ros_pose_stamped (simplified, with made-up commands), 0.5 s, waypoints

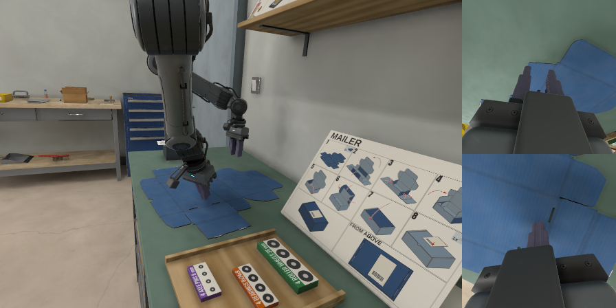R 187 -81 38, 32 29 -90, 65 -76 -1, 0. L 399 220 78, 0 0 -100, 45 -90 0, 30. Base. Camera 5 -790 395, 33 90 -29, 94 -33 6
right_pose: {position: {x: 0.1867, y: -0.0811, z: 0.0379}, orientation: {x: -0.914, y: -0.337, z: -0.208, w: 0.083}}
right_gripper: {position: 0.0000}
left_pose: {position: {x: 0.3988, y: 0.2202, z: 0.0776}, orientation: {x: 0.973, y: 0.229, z: -0.002, w: 0.001}}
left_gripper: {position: 0.0297}
base: {forward: 0.0000, left: 0.0000, turn_left: 0.000}

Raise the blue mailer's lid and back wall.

right_pose: {position: {x: 0.1523, y: -0.0478, z: 0.0402}, orientation: {x: -0.865, y: -0.402, z: -0.273, w: 0.126}}
left_pose: {position: {x: 0.4179, y: 0.2230, z: 0.0311}, orientation: {x: 0.971, y: 0.238, z: -0.001, w: 0.001}}
left_gripper: {position: 0.0223}
